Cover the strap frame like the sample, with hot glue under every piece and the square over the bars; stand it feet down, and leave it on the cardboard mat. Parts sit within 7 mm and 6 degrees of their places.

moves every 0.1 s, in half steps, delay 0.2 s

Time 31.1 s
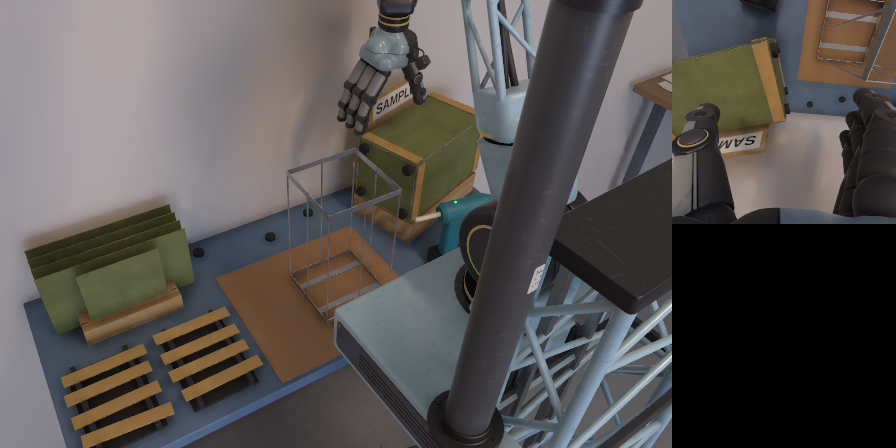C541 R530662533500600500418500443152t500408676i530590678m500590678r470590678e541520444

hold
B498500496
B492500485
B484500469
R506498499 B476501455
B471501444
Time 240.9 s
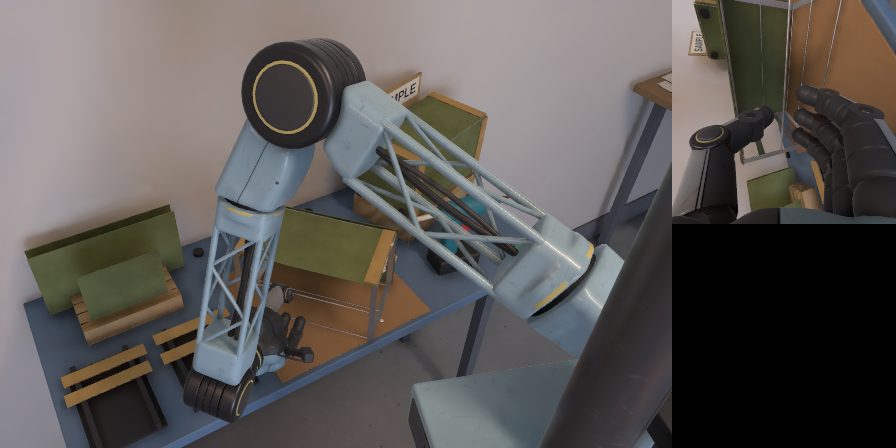C541 R481719440528538588489593464024t500475676i530523678m500523678r470523678e494585406

hold
R506506517
R513518544r500499500
R521526561t500501500
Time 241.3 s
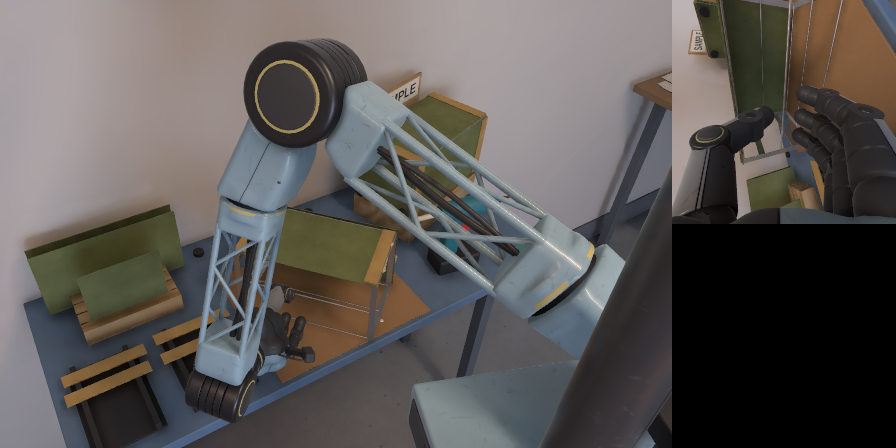C541 R481719441527538589489593464024t500475676i530523678m500523678r470523678e495585407

R523526564t500505498i500498499m500498499r500497499
R518522554t500502500i500498500m500499500r500498500e515518533
R514516540t500501500i500499500r500499500
R506510524t500504499i500498500m500498500r500498500
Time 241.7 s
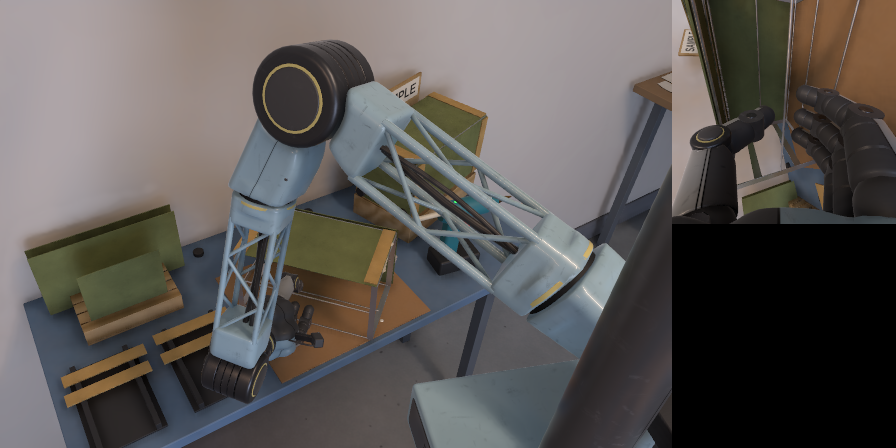C541 R486725455527537589489593464021t500478675i530522678m500522678r470521678e497589414

Rt500501500i500499500m500499500
Ri500499500r500499500
Rt500504499i500498499m500498499r500497499
Rt500500501i500499500m500499500r500499500
Rt500503500i500496500m500496500r500495500
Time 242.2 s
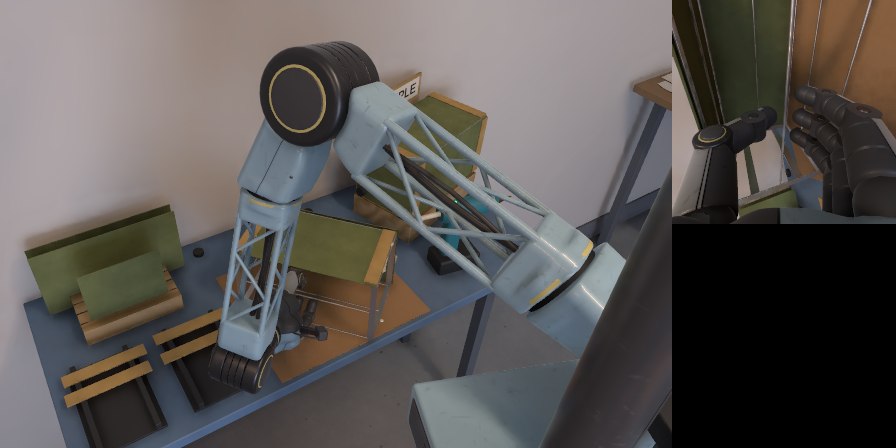C541 R486727458527538589489593464017t500480675i530520677m500520677r470518678e498590415

Rt500503501m500497501
Ri500496500m500496500r500496500
Rt500504500i500496500m500496500r500495500
Rt500505500i500496500m500495500
Rt500505500i500496500m500496500r500495500
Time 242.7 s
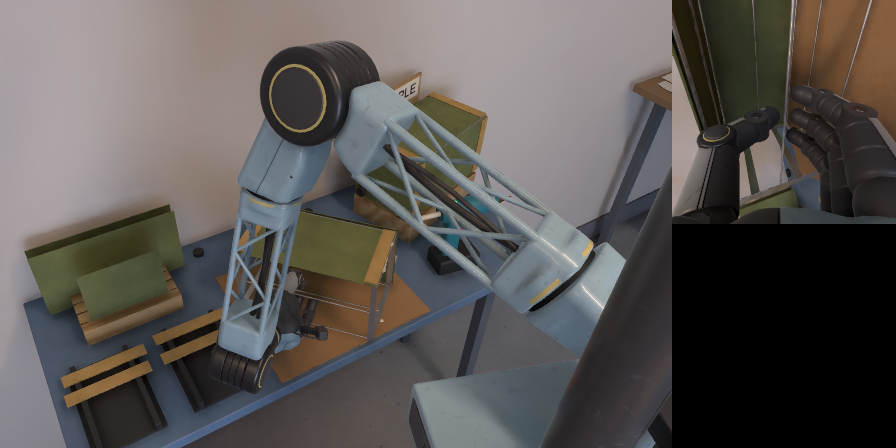C541 R486727458527538589489593464009t500483676i530515678m500516678r470514678e498590415

Rt500504500i500496500m500495500r500495500
Rt500504500i500496500m500495500
R502496499498500501500t500504500i500496500m500495500r500497500
R500478496495500502500i500496500m500496500
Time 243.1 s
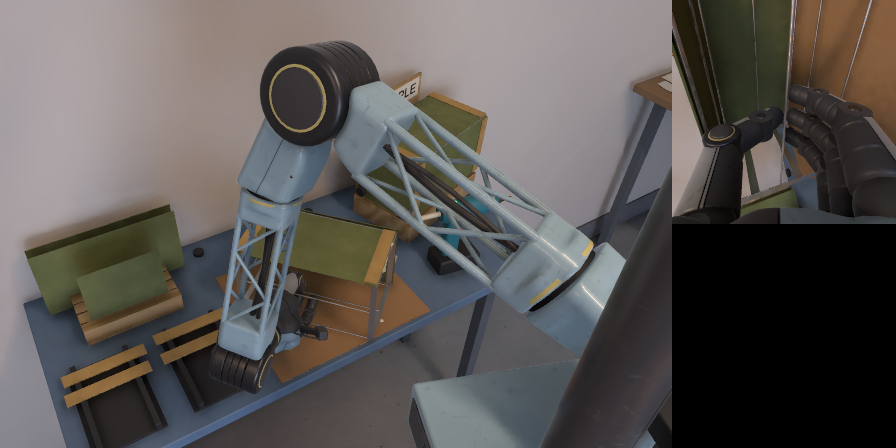C541 R486727458527538589489593464000t500488676i530511678m500511678r470508678e498590415

R499458494488498503500t500505498i500498499m500497499r500497499
R499446492483498506500t500503499i500499500m500498499r500497499
R497440488479498507500t500503499m500497499r500496499
R496440482475496507500t500503499i500499500r500497499e571408503
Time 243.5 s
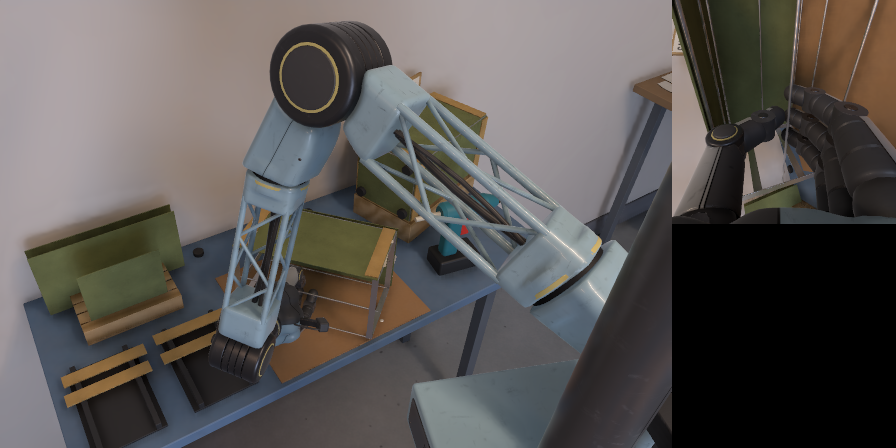C541 R486721457525543586488590458000t500490676i530508678m500510679r470507678e502584415

R494442476473496508500e575412501
R495450474473498508500e571422497
R494460476472496506500e569432497
R499470492468496508500
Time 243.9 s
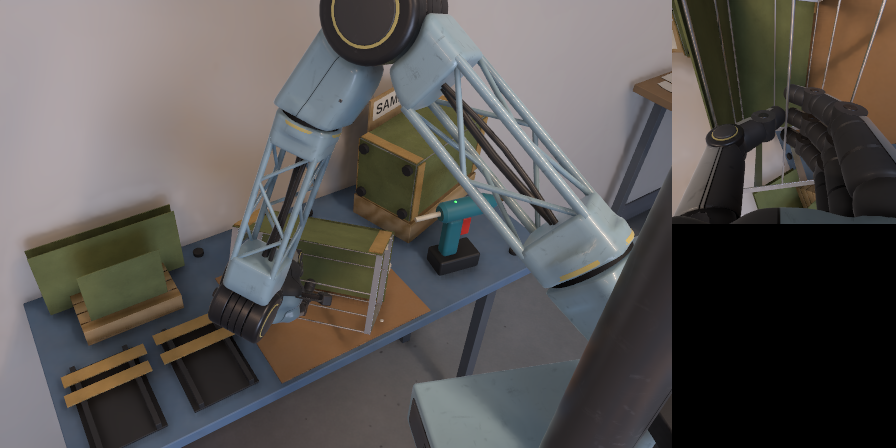C541 R485708452520562576484579440000t500490676i530508678m500510679r470507678e519561415

R507476515465498509500
R513482544463498510500t500509496i500496498m500494497r500495498
R516488565462498508500t500514493i500493497m500491496r500492496
R519498575462500508500t500515493m500490496r500492497
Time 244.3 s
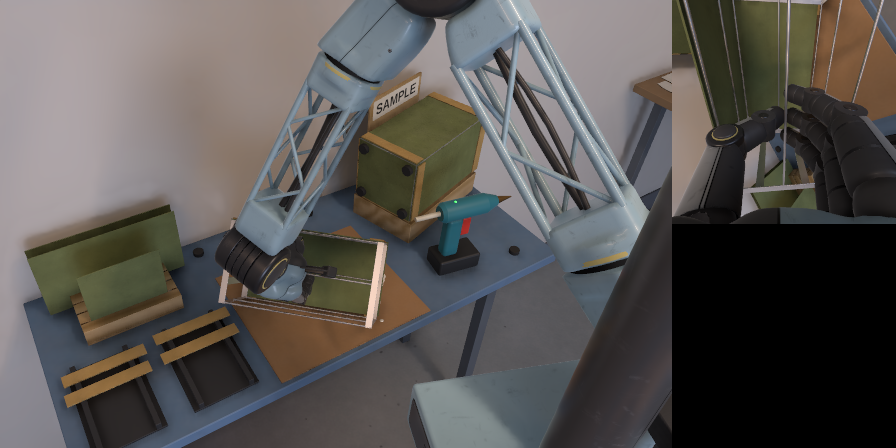C541 R485703452515577562482563425000t500490676i530508678m500510679r470506678e532552416

R519506577465500509500e592510562
R516512570471500509500e577522559
R516516559479500507500t500509496i500501500m500490497r500501500
R511516543485500505500t500512494i500499500m500488496r500499500
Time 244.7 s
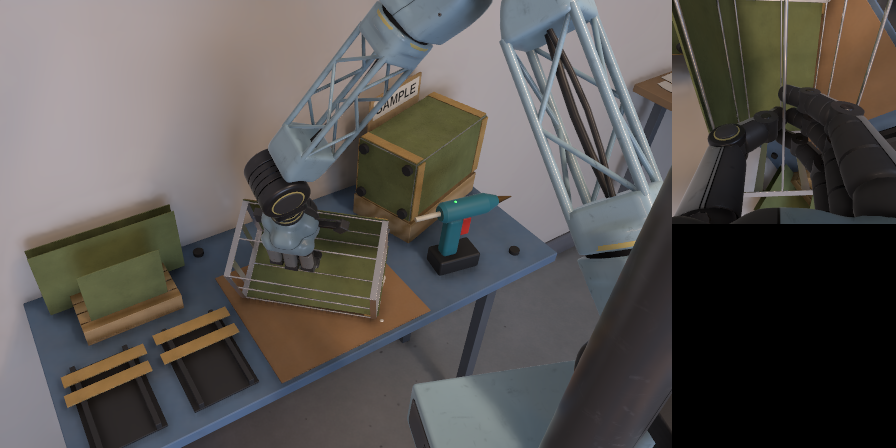C541 R488703467510591539480541411000t500494675i530502675m500511679r470499675e551549426

R508514532490500502500
R506510517
R502508504498500501500
Rt500505497i500505501m500494497r500506501
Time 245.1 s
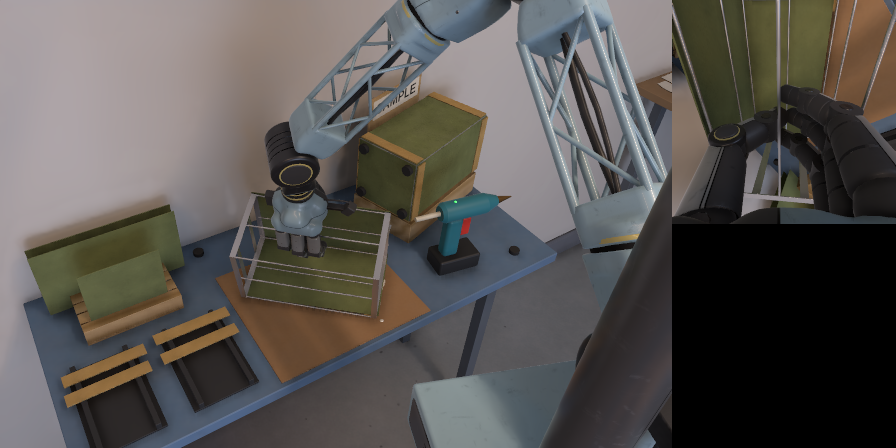C541 R491707476507595530479530407000t500494675i530501675m500511679r470498675e561555435

Rt500493499i500513502m500502498r500516502
Rt500485501i500517503m500508499r500518502
Rt500484501i500514502m500509500r500517502
Rt500486501
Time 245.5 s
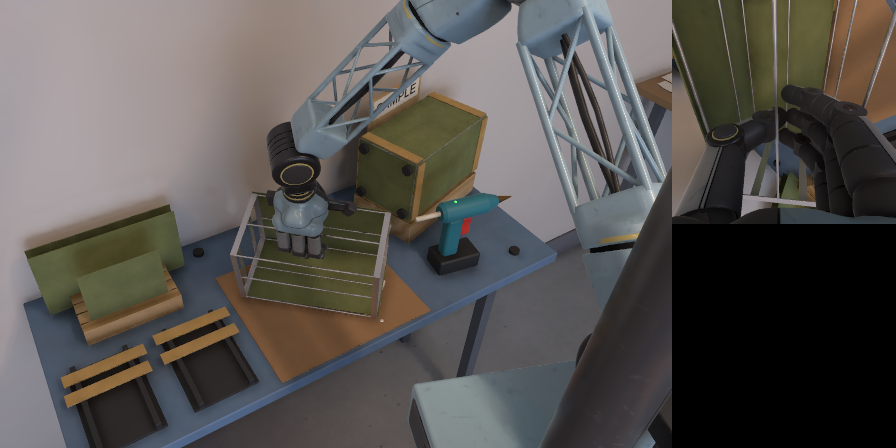C541 R490707476507595529478530407000t500490674i530508676m500512678r470506676e561555436

Rt500491500m500503500
Rt500496500i500502500
R501494497t500499500i500505500m500503500r500503500
R499476492i500506500m500504500r500503500
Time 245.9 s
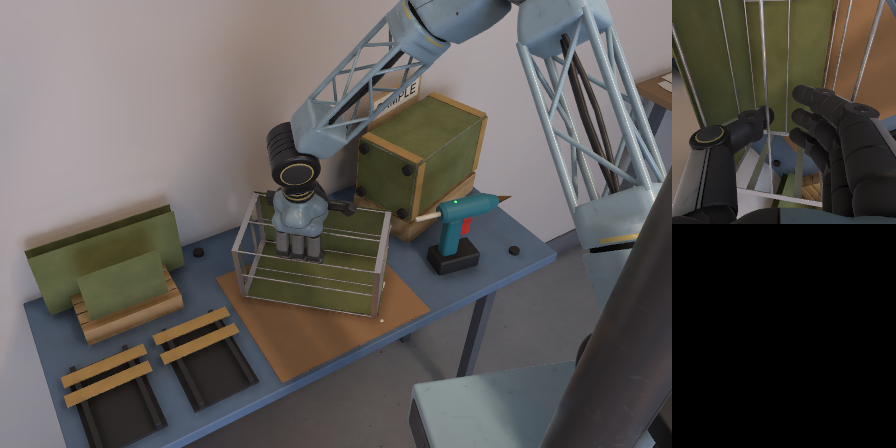C541 R490707476507595529478530407022t500474676i530518678m500520678r470519678e561555436

R498452486t500499500i500508500m500504500r500504500
R496428476t500496500i500509500m500506500r500506500
R495420474t500492500i500508500m500508500r500508500
R497448484t500494500r500507500e517472479
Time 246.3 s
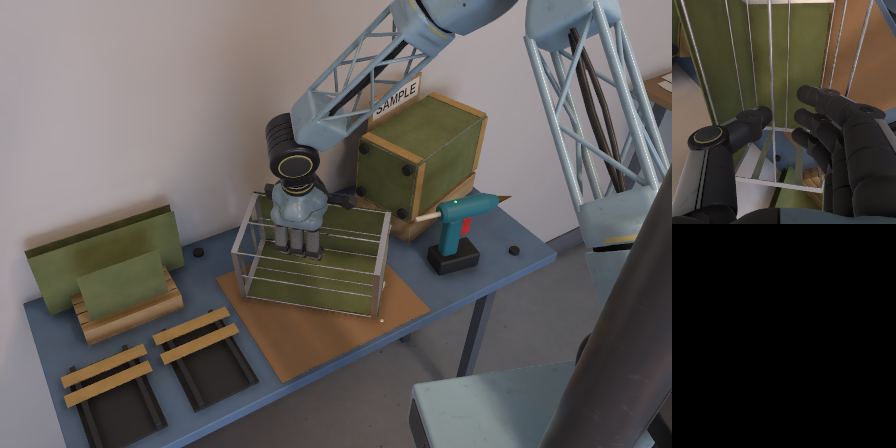C541 R490698473507595529479530407028t500473676i530526678m500524678r470524678e563549431

Ri500502500
Rt500499500
hold
R501494497500506496500t500498500i500502500m500502500r500502500
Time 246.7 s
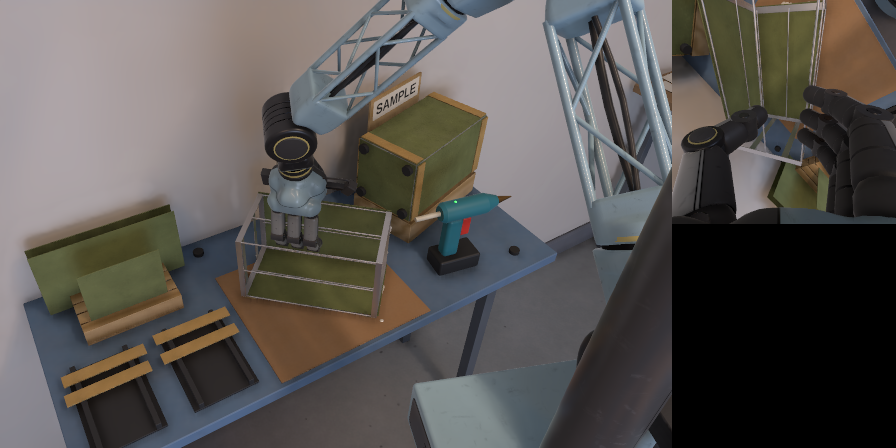C541 R490691471507595529478530407040t500467676i530531678m500530678r470530678e566545428

R510478493498528481500t500495500i500505500m500505500r500506500
R521458484492548468500t500491500i500509500m500509500r500509500
R537434470486560465500t500489500i500511500m500511500r500511500
R556418464482564469500t500490500i500510500m500510500r500510500
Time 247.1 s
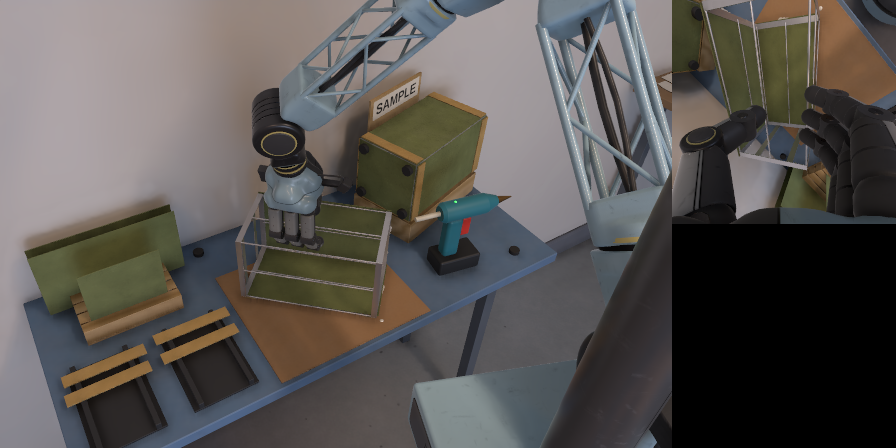C541 R492687469523594524465531412048t500463676i530535678m500535678r470535678e560546427

R571406459478566475500
R579402460472566482500e543480494
R583398460468564488500e563478494
R587398465465564491500
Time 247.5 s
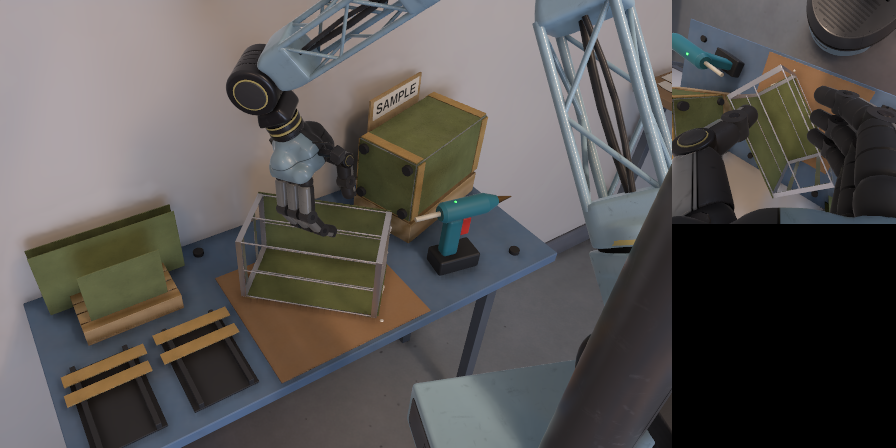C541 R504670461543590498437529428066t500455676i530544678m500544678r470544678e561543424

R587400469463566497500t500499500
R585406475461568502500
R584414482461566507500
R581422490460566509500
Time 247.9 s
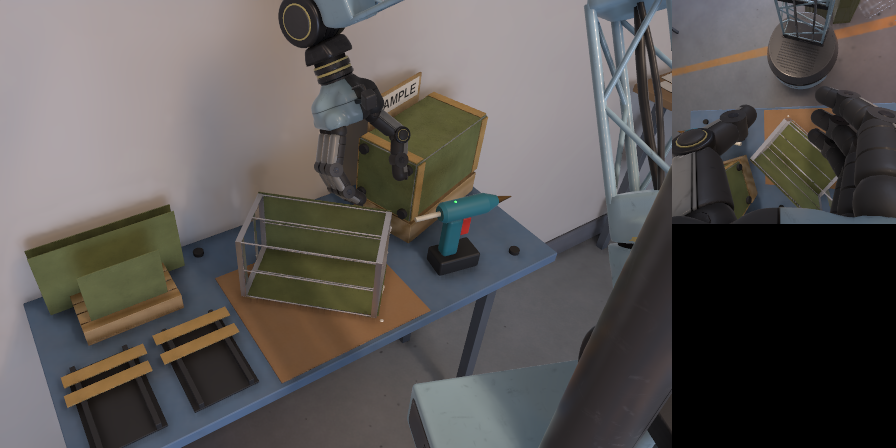C541 R524646452532582453408515464068t500454676i530545678m500545678r470545678e581535419

R575436497462566513500
R570448504463566515500
R566462510464566516500
R561474514465566520500
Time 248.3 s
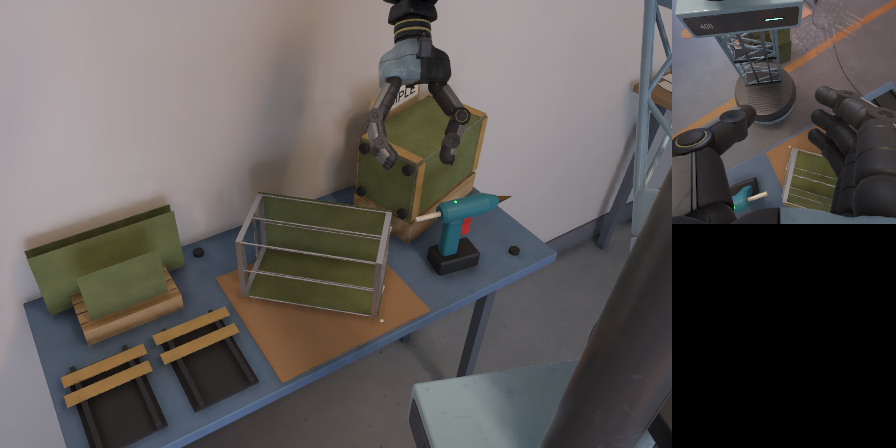C541 R539632450495567426400502509068t500453676i530545678m500545678r470545678e598532415

R555486519468566521500
R552498523470568520500
R547514527471568519500
R544530530474568520500
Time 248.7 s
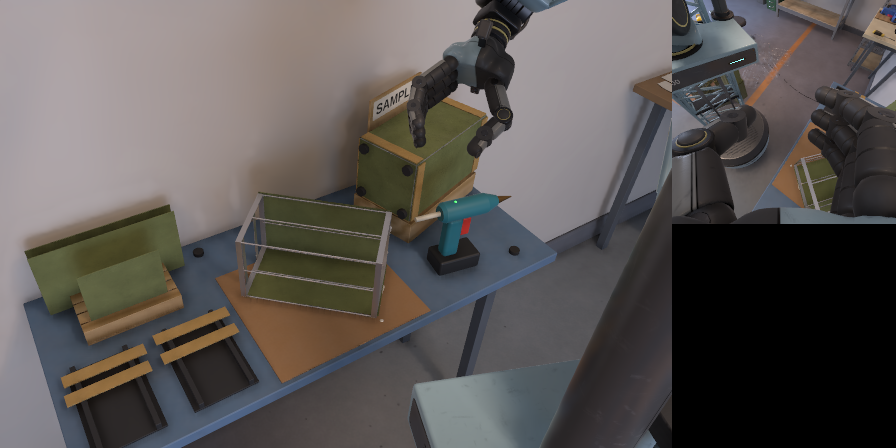C541 R549628454449545427417495555068t500453676i530545678m500545678r470545678e614533413

R539546533476570520500
R537558534480570518500
R535572535482570515500
R534586535483572512500
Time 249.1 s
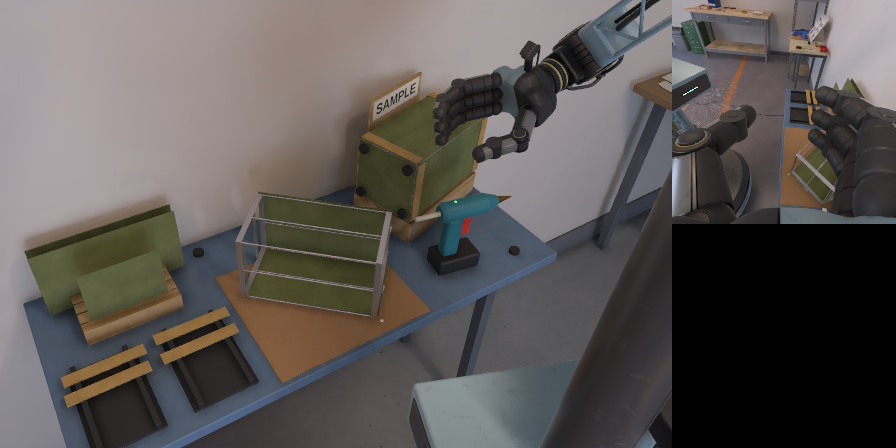C541 R557636462414524456454499589068t500453676i530545678m500545678r470545678e629537412

R533602534485574511500
R532614532488574508500
R532624527491572504500
R530628524494568501500
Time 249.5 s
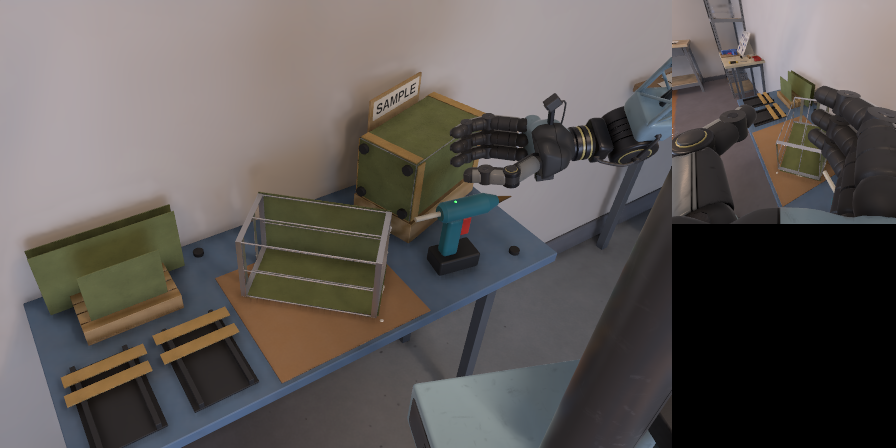C541 R563653470401514498499507600068t500453676i530545678m500545678r470545678e640542413

R530626517495562498500
R528620514496556495500
R526610508498550495500e539588544
R524604505499546494500e526592552
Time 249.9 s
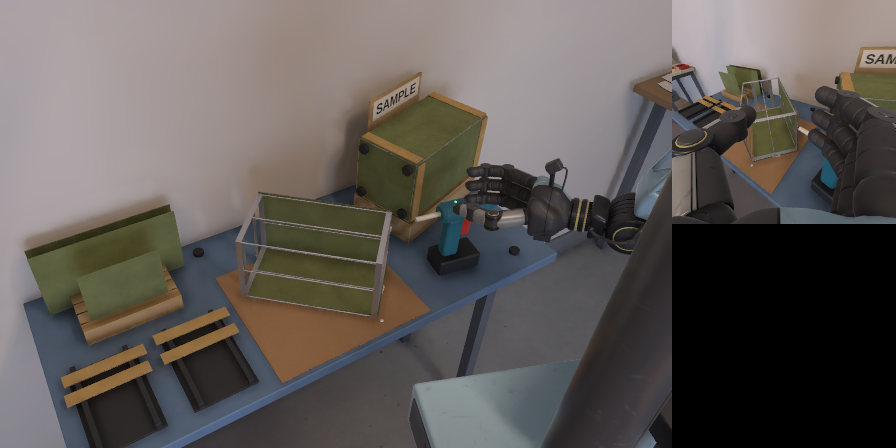C541 R571683477413513547549512586068t500453676i530545678m500545678r470545678e662565420

R520600504501542493500e532604547
R521592504503540492500
R521584502506540493500e517610547
R516576502506540493500e479608565
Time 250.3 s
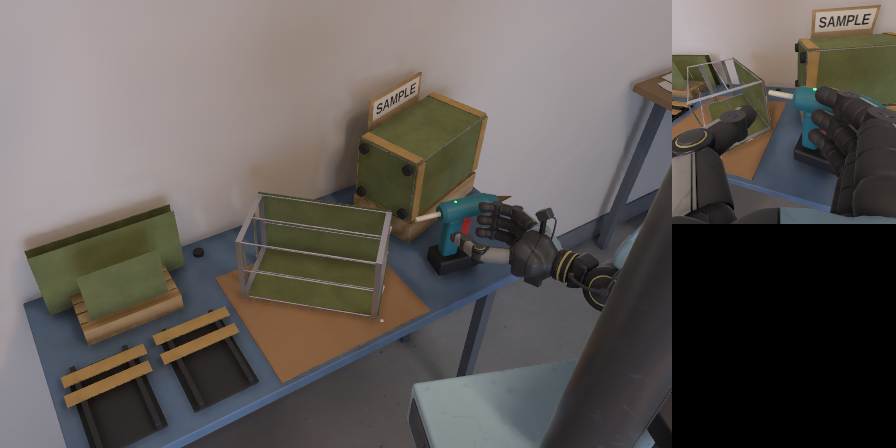C541 R576704479432515572574509567068t500453676i530545678m500545678r470545678e669587430

R511564506508540494500e453600576
R506550508513538494500e460610562
R501540508514534496500e482614539
R502524504508522499500e495576518
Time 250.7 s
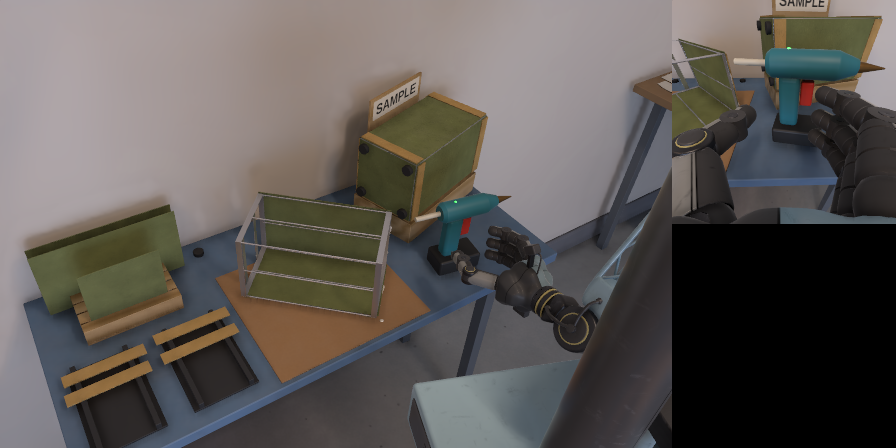C541 R580718480456512589590502544068t500453676i530545678m500545678r470545678e663609443

R501508502504510498500
hold
R497498499500500500500
hold
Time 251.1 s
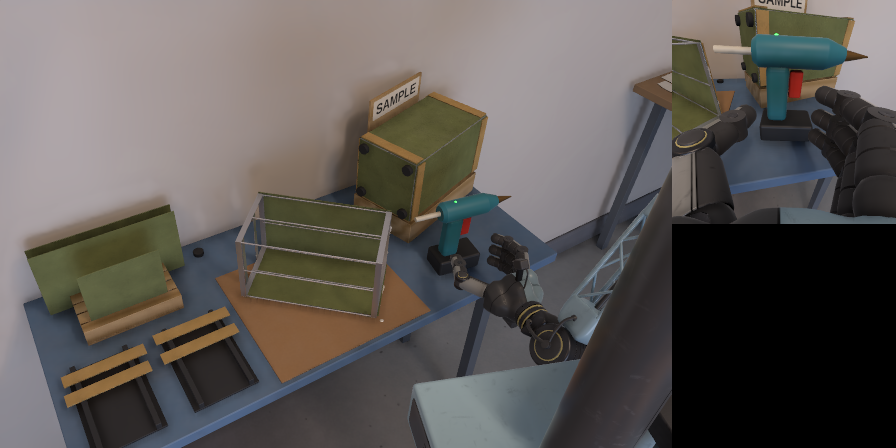C541 R581721481465509593594500535068t500453676i530545678m500545678r470545678e662619445

hold
hold
hold
R488502527
R479504556
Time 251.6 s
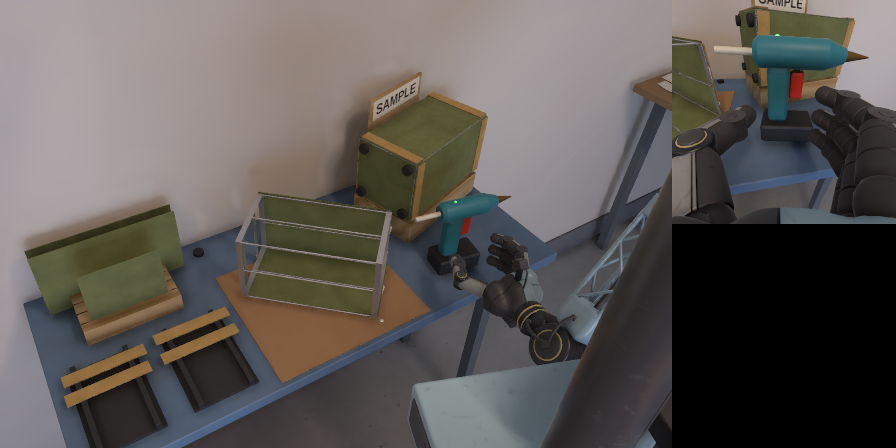C541 R580721481465509593594500535068t500453676i530545678m500545678r470545678e662619446

R474506569
R475506566
R481504555
R483502541
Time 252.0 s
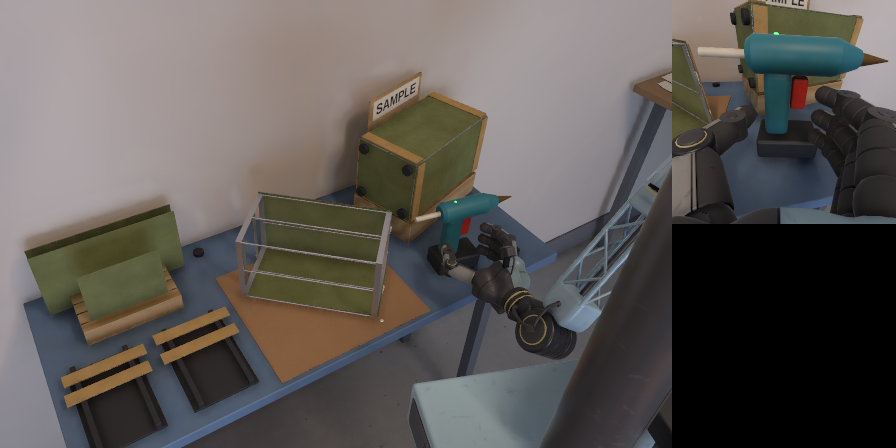C541 R576722492465509593594500535068t500453676i530545678m500545678r470545678e658617448

R492502526
R495500513
R498500505
hold
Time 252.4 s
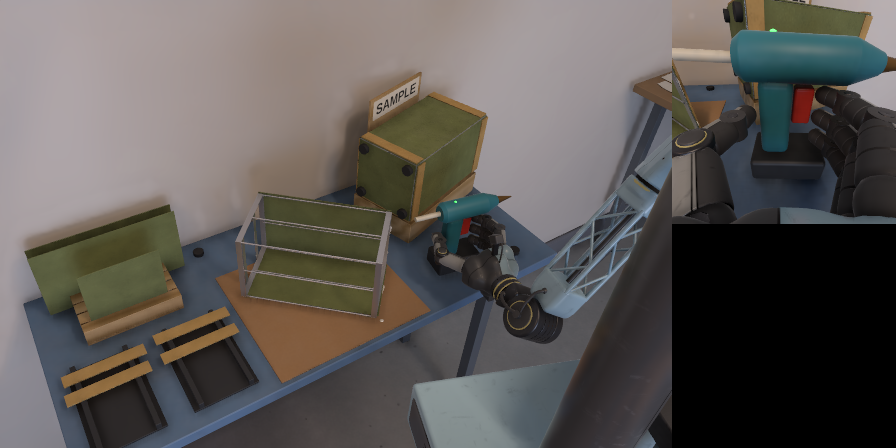C541 R573722500465509593594500535068t500453676i530545678m500545678r470545678e654617450

hold
R500500500t500504500i500497500m500496500r500497500
Rt500505500i500495500m500495500r500495500
Rt500505500m500495500
Rt500505500i500495500m500495500r500495500
Rt500505500i500501500m500500499r500495500
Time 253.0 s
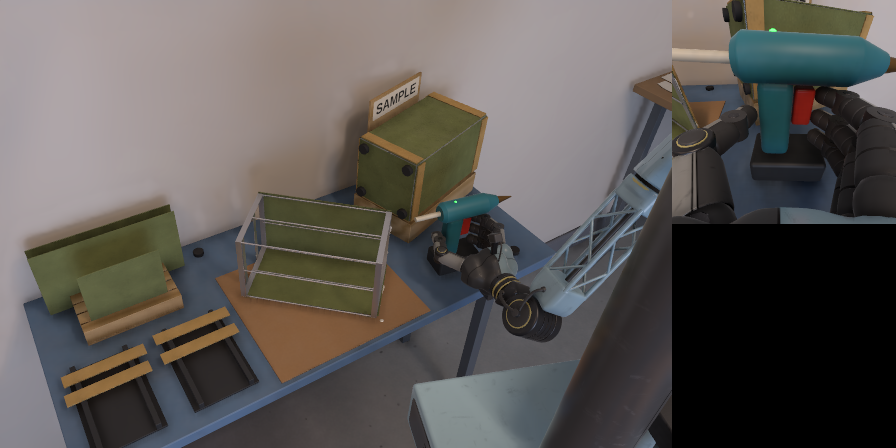C541 R573722501465509593594500535064t500455676i530543678m500542678r470543678e654616451

Rt500501500i500501500m500501500r500495500
Rr500495500
Rr500495500
Rr500495500
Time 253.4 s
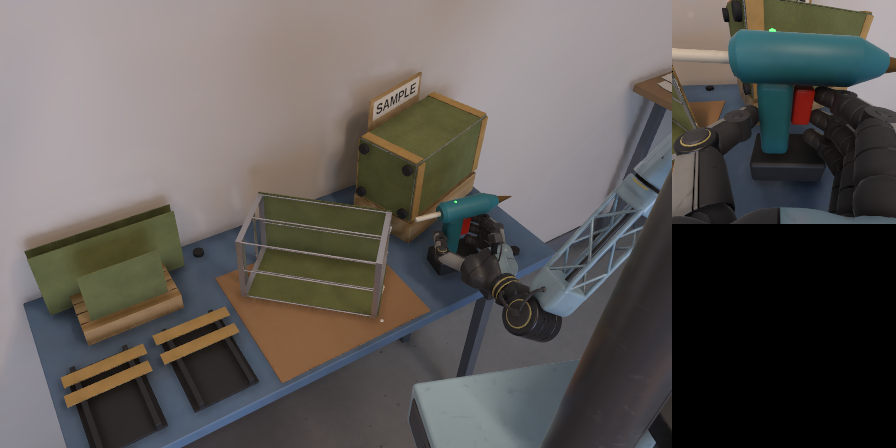C541 R573722501465509593594500535060t500459676i530542678m500542678r470537678e654616451

Rr500495500
Rr500495500
Rr500495500
Rr500495500
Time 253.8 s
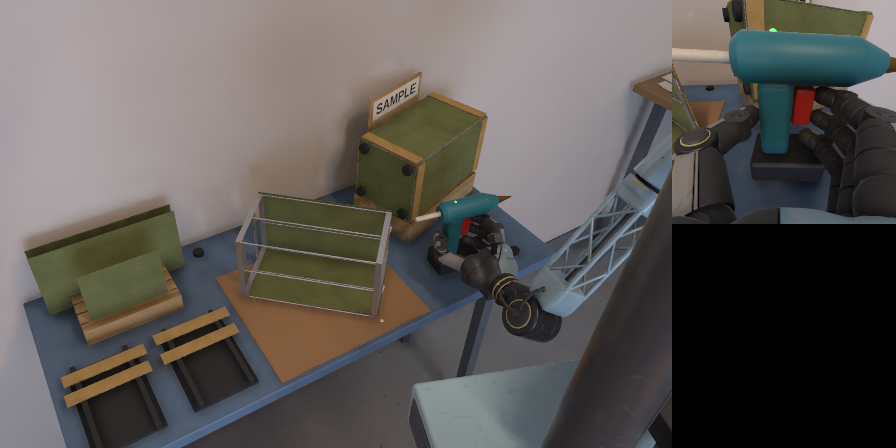C541 R573722501465509593594500535061t500458676i530542678m500543678r470532678e654616451

Rr500495500
Rr500495500
Rr500495500
Rr500495500
